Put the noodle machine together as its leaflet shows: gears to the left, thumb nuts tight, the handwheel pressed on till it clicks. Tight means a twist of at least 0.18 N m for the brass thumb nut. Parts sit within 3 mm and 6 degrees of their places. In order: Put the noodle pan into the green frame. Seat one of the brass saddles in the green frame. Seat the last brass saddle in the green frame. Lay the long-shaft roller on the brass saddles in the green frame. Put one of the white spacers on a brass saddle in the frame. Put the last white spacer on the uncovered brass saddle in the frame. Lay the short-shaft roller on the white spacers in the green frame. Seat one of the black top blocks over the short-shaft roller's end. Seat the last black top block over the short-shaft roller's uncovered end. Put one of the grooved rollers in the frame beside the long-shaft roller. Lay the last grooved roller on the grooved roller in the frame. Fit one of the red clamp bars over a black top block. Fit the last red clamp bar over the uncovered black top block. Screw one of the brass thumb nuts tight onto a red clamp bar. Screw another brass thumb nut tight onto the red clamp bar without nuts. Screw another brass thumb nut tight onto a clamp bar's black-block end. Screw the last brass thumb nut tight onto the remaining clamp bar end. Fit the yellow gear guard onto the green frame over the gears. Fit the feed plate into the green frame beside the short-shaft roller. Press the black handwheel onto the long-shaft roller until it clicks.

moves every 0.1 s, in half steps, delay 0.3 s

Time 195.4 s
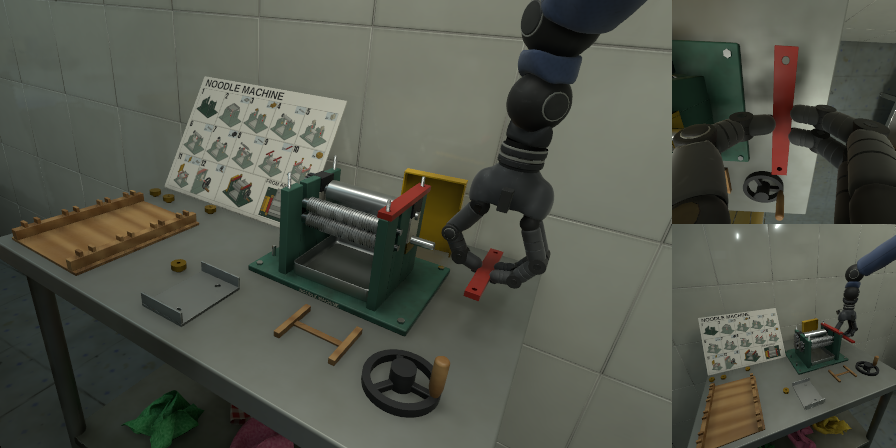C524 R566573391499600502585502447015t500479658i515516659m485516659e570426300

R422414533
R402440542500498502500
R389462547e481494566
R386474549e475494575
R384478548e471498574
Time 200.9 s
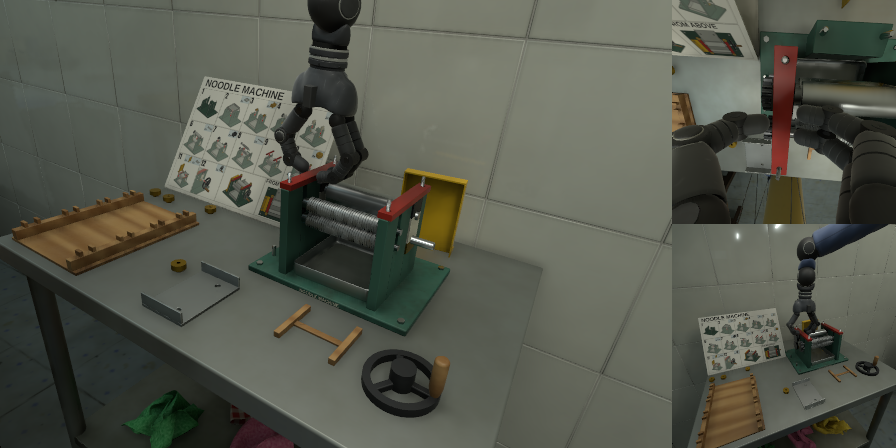C524 R496552422497600504585505448031t500471659i515525660m485524660e553423335

Rt500501500
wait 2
R498482498
R498468498
R498466500
R498472500
R498482498
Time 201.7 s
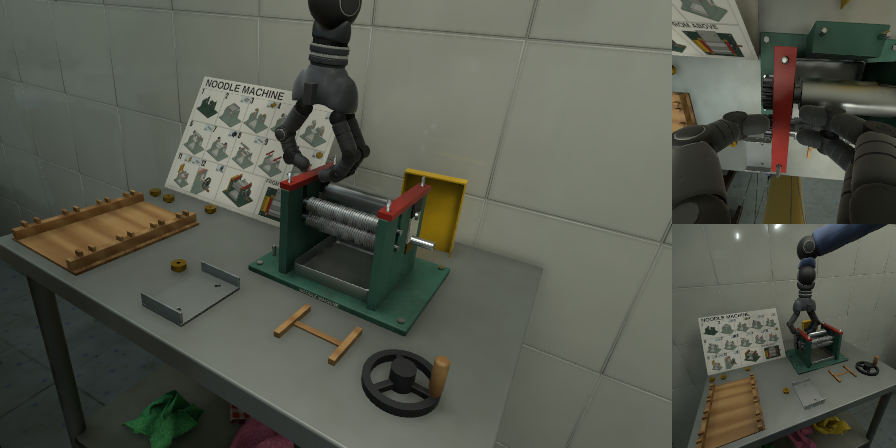C524 R497551422497600504585505448032t500472658i515526660m485526660e553422335

hold
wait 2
Rt500498503i500503503m500503503
Rt500485513i500516513m500516513
Rt500462521i500540520m500539520
Rt500446515i500549515m500549515
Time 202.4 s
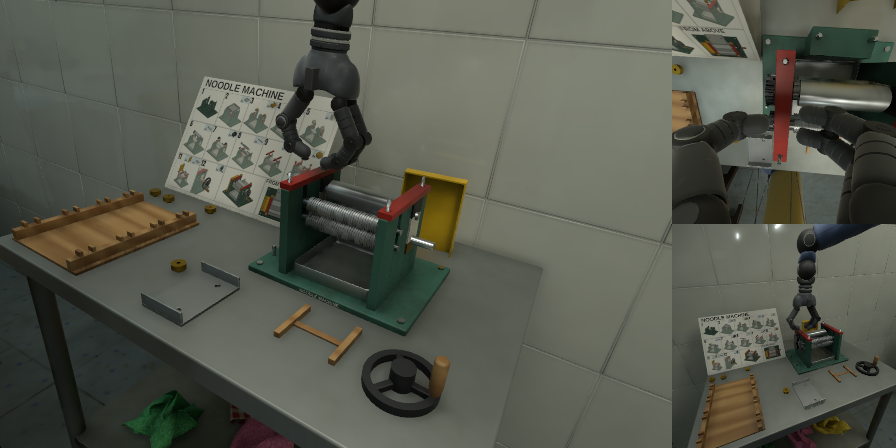C524 R497546422497600504585505448032t500472658i515526660m485526660e554420334

Rt500456505i500542505m500542505
Rt500474497
Rt500489497i500514498m500514498
Ri500508499
hold
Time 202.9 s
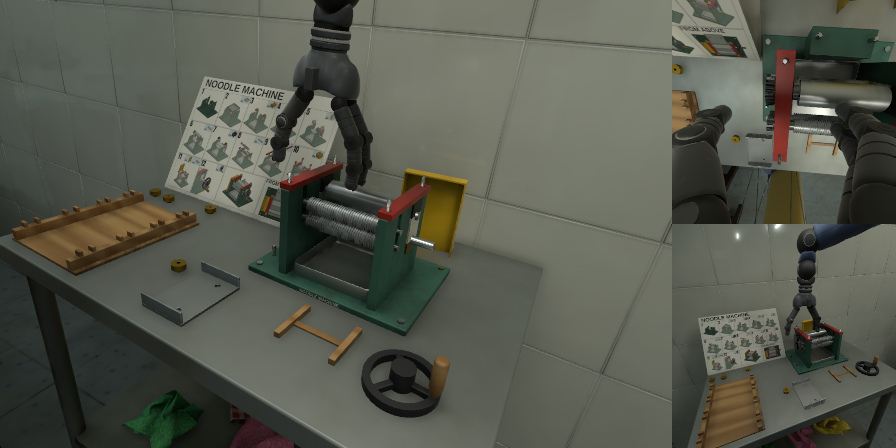C524 R497546422497600504585505448142t500415679i515580680m485580680e554420334

Rt500499500
R496480499t500513500i500491500m500492500
R496452499t500513500i500488500m500488500
R491428502t500511499i500489499m500490499e502470500
R480418508498498498500t500507499i500490499m500490499e493464517
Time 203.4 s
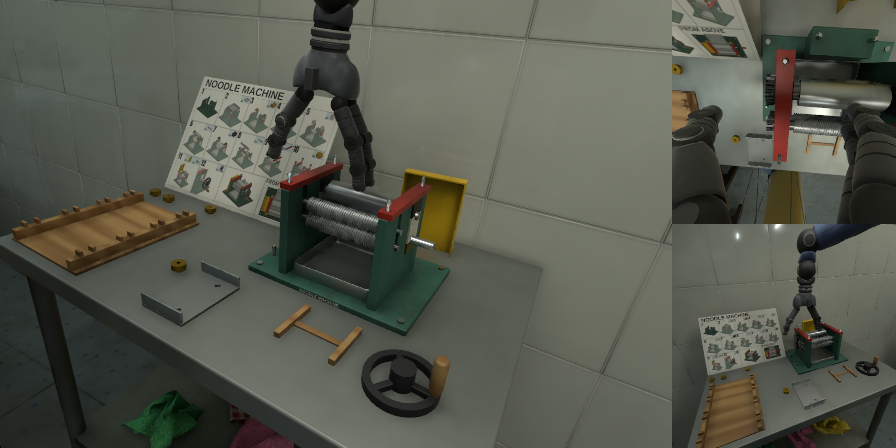C524 R497546422497600504585505448152t500409676i515590678m485590678e554420334

R458440524498494498500t500506500i500489500m500489500
R435490542498490498500t500506500i500488500m500488500
R416532555498486498500t500506500i500488500m500488500
R406550561498484498500t500507500i500488500m500489500
R406552561498484498500t500507500i500488500m500488500
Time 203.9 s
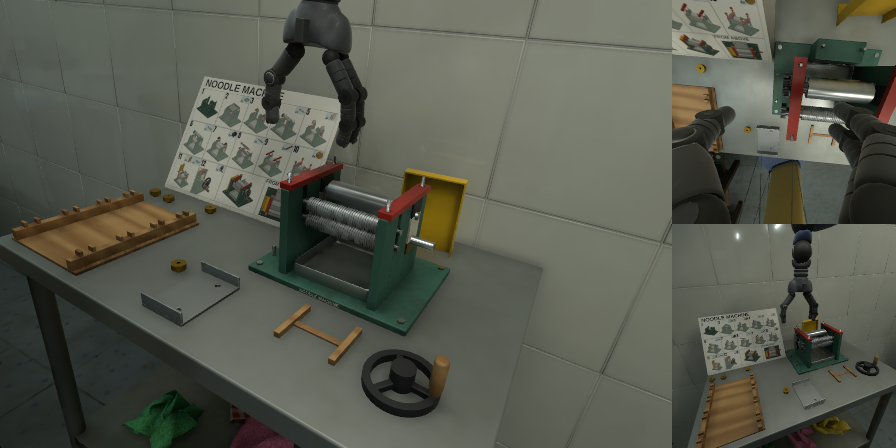C524 R491530426497600504587505451122t500426677i515571678m485571678e553413336

R404552561500484498500t500508500i500488500m500488500e414528585
R405550559502482498500t500508500i500488500m500488500e411528580
R405552557500484498500t500509500i500488500m500488500e403534577
R405552559500484500500t500509500i500488500m500488500
R404552562502484500500t500509500i500488500m500488500
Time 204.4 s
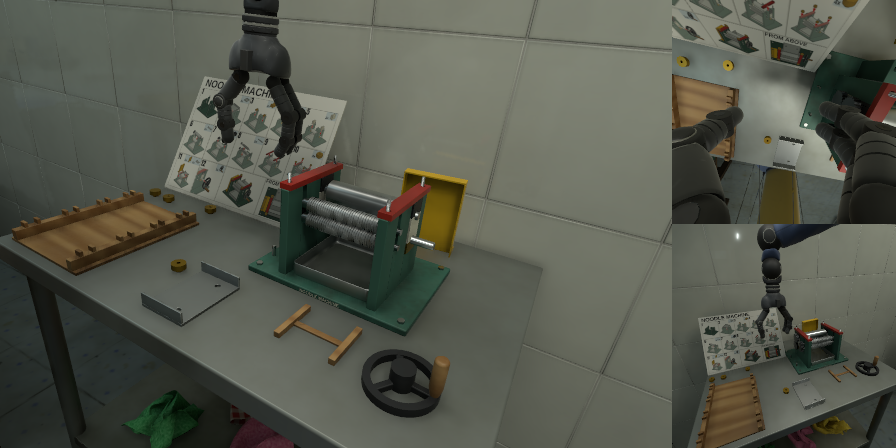C524 R466544443498600502593502464093t500437677i515552678m485553678e532419360

R406554561502484498500t500510500i500488500m500488500
R406552561502484498500t500512500i500488500m500488500
R406552561502484498500t500512500i500488500m500488500
R406552561502484498500t500512500i500495500m500495500
R409552559502484498500t500512500i500495500m500495500
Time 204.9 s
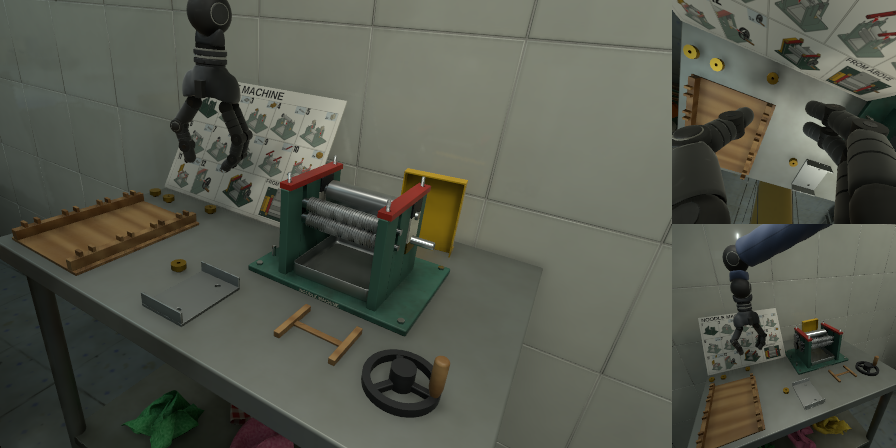C524 R440560460499600500598501479061t500451677i515535678m485535678e504429379

R411548558502484498500t500512500
R427540547502488498500t500502499i500497499m500496499
R446526534502490498500t500511497i500490497m500489497
R468514518t500502500i500499500m500498500
R487504506t500513497i500493498m500493498
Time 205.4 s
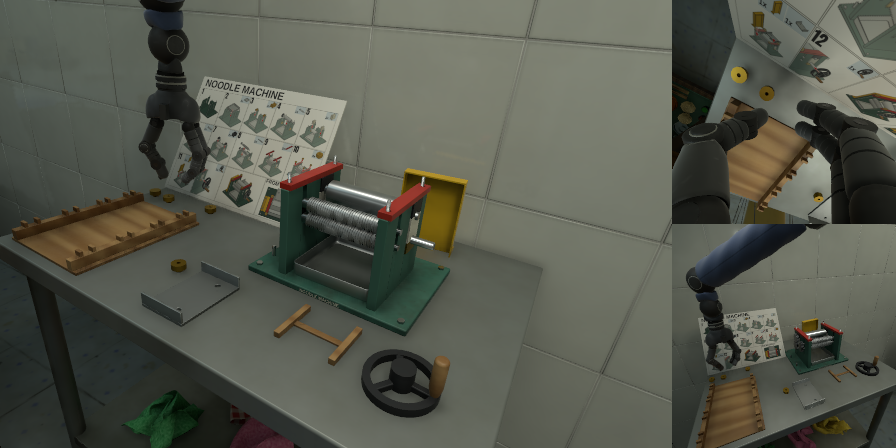C524 R416575477500600499600500494033t500470677i515525678m485525678e467440391

Rt500499502i500505502m500505502
Rt500499501m500505501
hold
R496512497
R497534493i500501500
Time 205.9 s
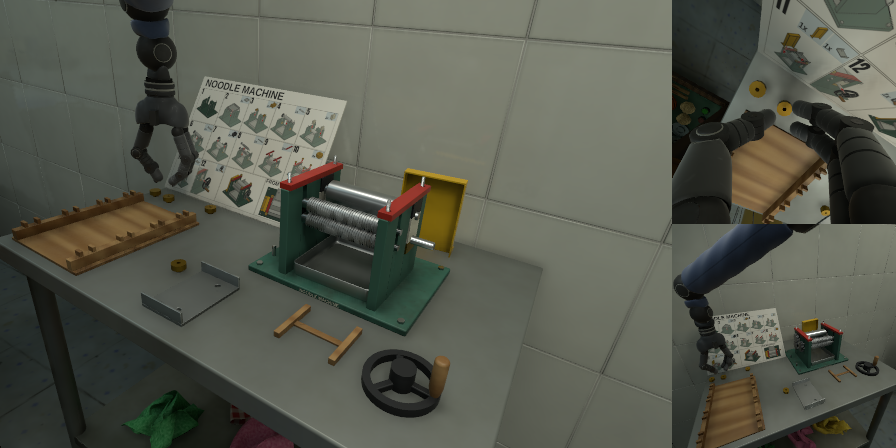C524 R410578481500600499600500497022t500477675i515521677m485521677e454444392

R500548492
R501546494
R499532496
hold
R499500496502498500500
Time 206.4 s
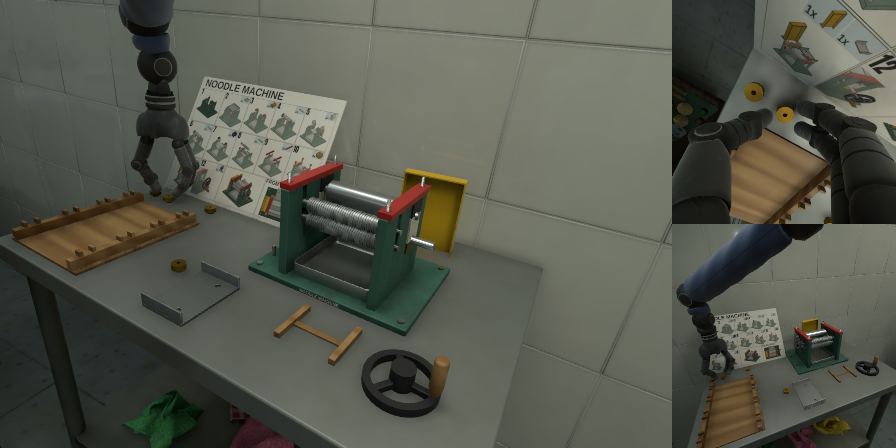C524 R410586480500600499600500497028t500474676i515525678m485525678e451448391

hold
hold
Rt500504500i500496500m500496500
hold
Rt500504500i500496500m500496500
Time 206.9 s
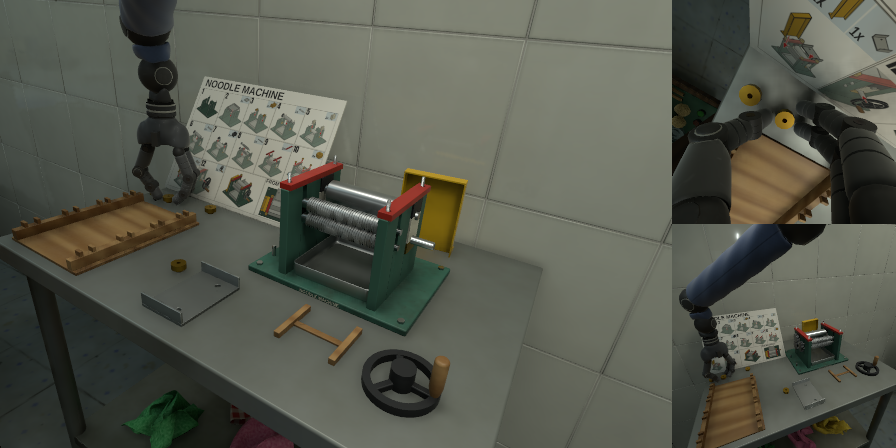C524 R410589480500600500600500498028t500474676i515524678m485524678e449451391

Rt500504500i500496500m500496500
Rt500504500i500496500m500496500
Rt500499500i500496500m500499500
Ri500496500m500501500
Ri500496500
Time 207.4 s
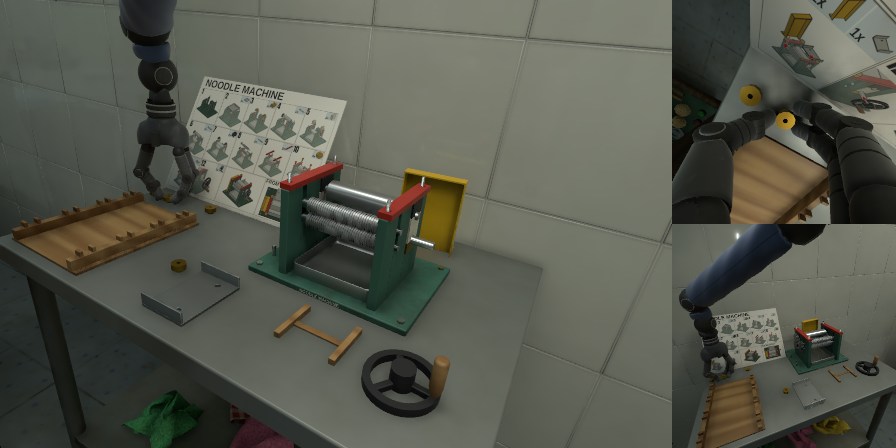C524 R410589480500600500600500498019t500479676i515519678m485520678e449451391

Ri500496500
Ri500496500
Ri500496500
Ri500499500
Rt500503499m500498499
Rt500507498i500497499m500495499
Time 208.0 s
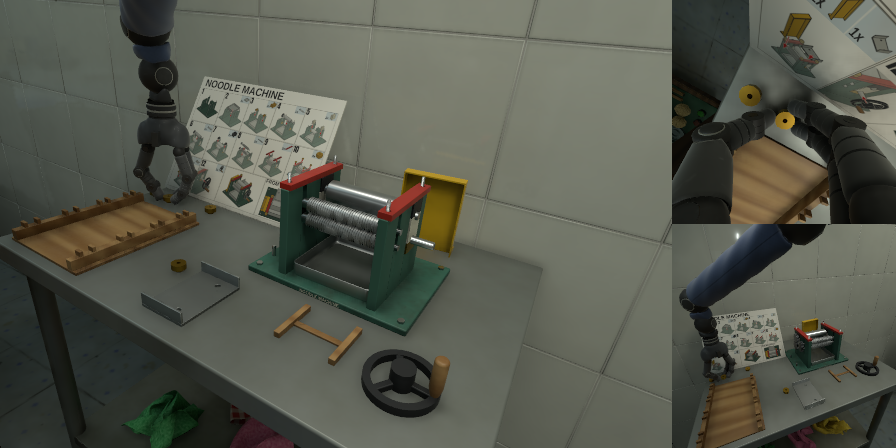C524 R410589480500600500600500498017t500478676i515514678m485520678e449451391

Rt500510497i500494498m500493498
Rt500508497
Ri500493497m500493498
Rt500507498
hold
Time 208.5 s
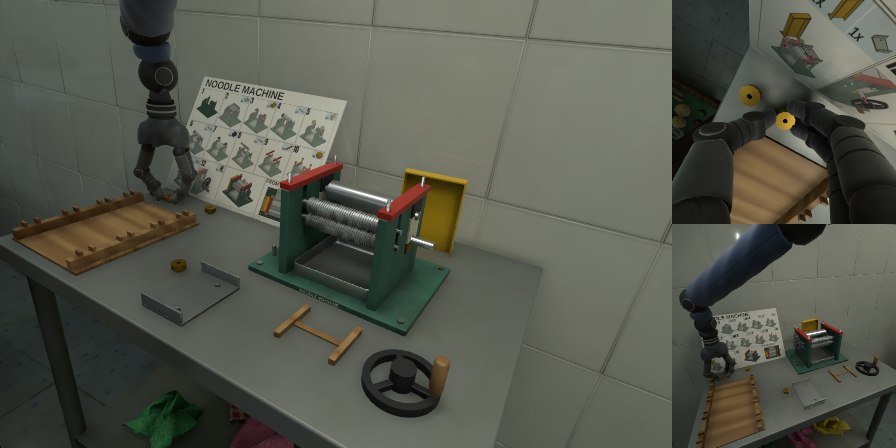C524 R410589480500600500600500498014t500480676i515513678m485519677e449451391

hold
R499470496
R499440496
R501408496
R504392491
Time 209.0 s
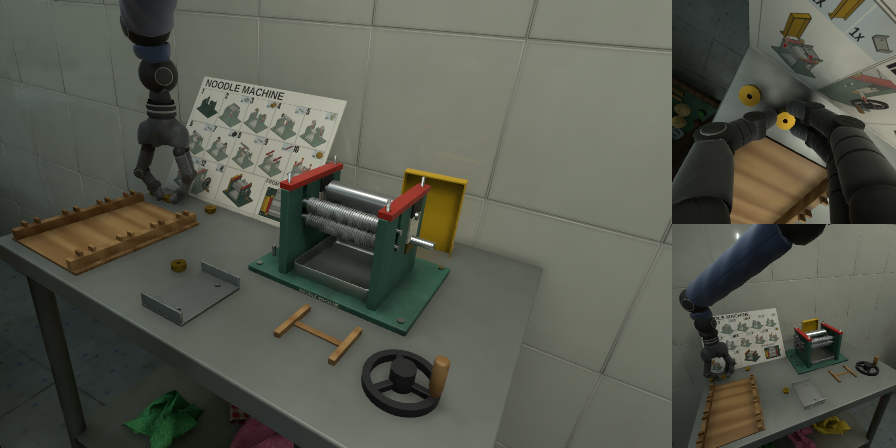C524 R410589480500600500600500498013t500480676i515512677m485519677e449451391

R523392476
R547406456498498500500
R570432436
R582456425498496500500
R589470420
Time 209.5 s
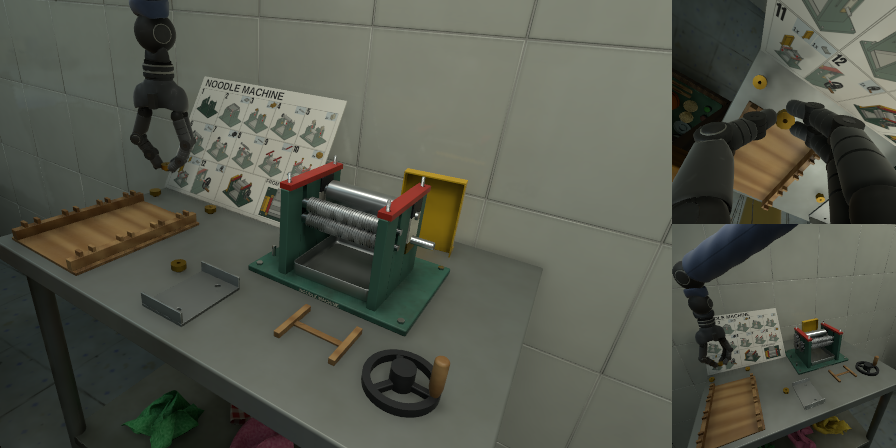C524 R412566478500600501600500498013t500480676i515512677m485519677e465435392

R587470420496496501500
R587470420
R587470420498496500500
R587472420498496500500
R587470420498496500500
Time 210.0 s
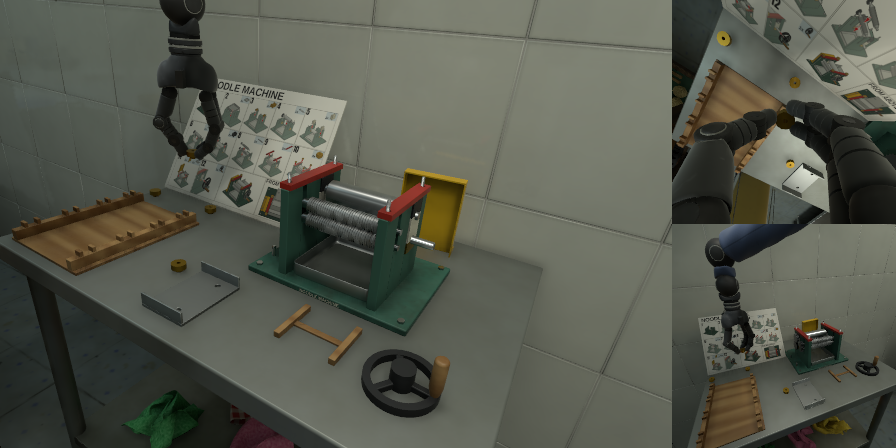C524 R432555461501600502600499501013t500480676i515512677m485519677e498424382

R589470420
R590470418498496500500
R589470420e582476427
R587470421498496500500
R585470421
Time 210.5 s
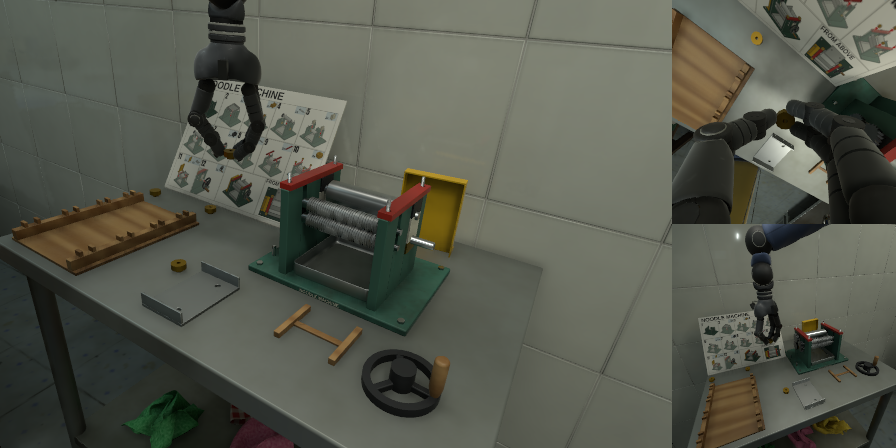C524 R458547438500600502600499504013t500480676i515512677m485519677e527418364

R587470420498496500500
R587472420
R587472421498496500500
R587470421e561488400
R585470421498498500500e555486399
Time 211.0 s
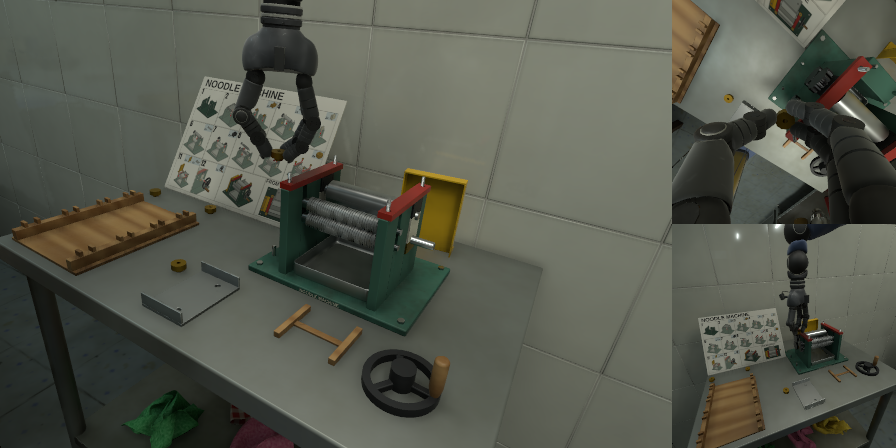C524 R483539417500600502600499508013t500480676i515512677m485519677e549412341

R583468423498496500500
R585470421498496500500
R577474430498498500500t500508497i500495499
R565484441498498500500
R542512463
